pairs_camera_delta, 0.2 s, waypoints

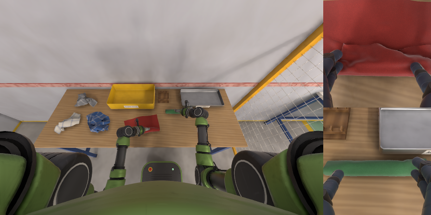R 182 15 911, 1 -14 99, 99 -10 -2, 118, tips 0 -68 146, 12 67 147, -12 67 147. L -171 183 876, -9 18 98, 99 -11 11, 118, tips 0 68 145, 12 -67 147, -12 -68 147. Base. Head 0 58. Camera 881, 0 -53 -85

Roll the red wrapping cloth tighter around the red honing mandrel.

R: position x=+0 y=+0 z=+0 rotation rx=+0.0 ry=+0.1 rz=+0.0 grip=-1 thumb thumb_x=+0 thumb_y=+0 thumb_z=+1 index index_x=+0 index_y=+0 index_z=-1 middle middle_x=+0 middle_y=+0 middle_z=-1 | L: position x=+1 y=+8 z=-1 rotation rx=-0.2 ry=-0.6 rz=-0.4 grip=-1 thumb thumb_x=+0 thumb_y=-1 thumb_z=+0 index index_x=+0 index_y=+1 index_z=+0 middle middle_x=+0 middle_y=+0 middle_z=+0 | base forward=+0 left=+0 turn_left=+0.0
